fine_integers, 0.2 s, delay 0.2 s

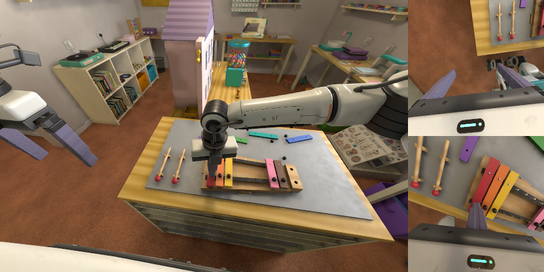R 396 14 81, 0 0 -100, 25 -97 1, 0. L 291 372 260, 0 0 -100, 0 -100 0, 128. Base. Head 8 47. Camera 147 9 535, 68 9 -72, 13 -99 0
39553,1428,8106,31118,3920,26,0,29123,37184,26017,-31403,-3,-42,12800,0,0,0,1330,8125

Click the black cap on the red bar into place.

39549,1514,8558,31149,3950,-63,36,29304,37273,25875,-31417,-3,-2,12800,4,18,2,1330,8126
